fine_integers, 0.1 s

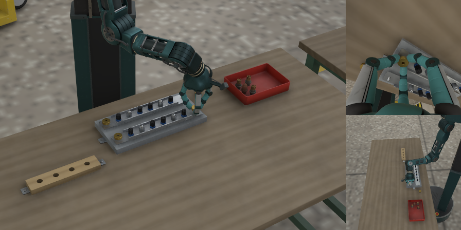R 279 305 45, -1 -1 -100, 48 -88 1, 19, tips 0 -18 152, 15 9 152, -16 9 152. Base. Camera 1784 60 1229, -77 9 -63, 8 100 4
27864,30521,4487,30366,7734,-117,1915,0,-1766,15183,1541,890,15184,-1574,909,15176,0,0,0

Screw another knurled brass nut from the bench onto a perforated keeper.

27770,30519,4495,31387,-137,-18,391,0,-570,14584,96,43,14391,-159,79,14442,2,-4,-1
